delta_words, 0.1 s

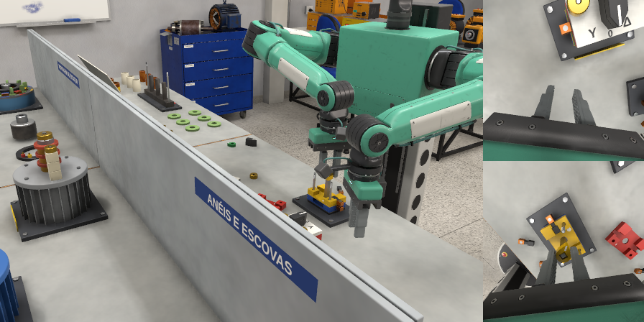R 235 510 1083, 1 100 0, -98 0 -20, 23. L 250 518 828, 0 100 -1, -6 1 100, 31. Base. Camera 622, 0 40 91, 100 -1 0

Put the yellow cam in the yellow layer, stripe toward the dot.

R down 23 close 23 L right 0 B500500500
